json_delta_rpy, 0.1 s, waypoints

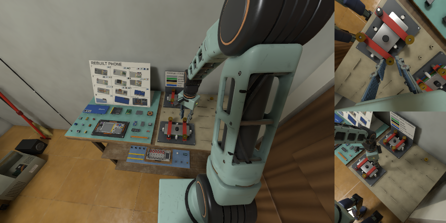R 439 25 76, -1 0 -100, 64 77 -1, 35. Base. Head 0 49. Camera -2 135 639, 66 0 -75, 0 -100 0

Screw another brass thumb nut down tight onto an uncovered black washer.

{"arm": {"position": {"x": 0.0, "y": 0.2, "z": -1.1}, "rotation": {"roll": 0.4, "pitch": -0.1, "yaw": 55.5}}, "base": {"forward": 0.4, "left": -0.8, "turn_left": 0.0}, "head": {"pan": 0.0, "tilt": -0.2}}
